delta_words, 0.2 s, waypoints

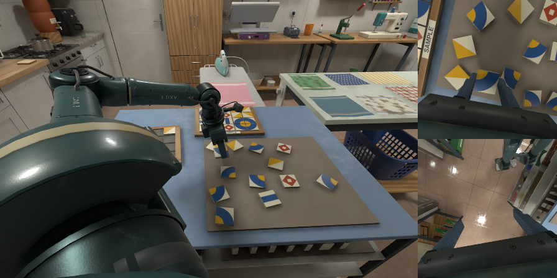R 437 166 -239, 0 100 0, -58 0 82, 110. L 47 433 499, 25 97 3, 12 0 -99, 47. Base. Head 55 38. Camera 1406, 0 61 79, 100 0 0

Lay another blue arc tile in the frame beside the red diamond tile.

R up 1 tipaway 0 L left 56 up 1 away 3 tipaway 0 close 8 B500500500 E500500
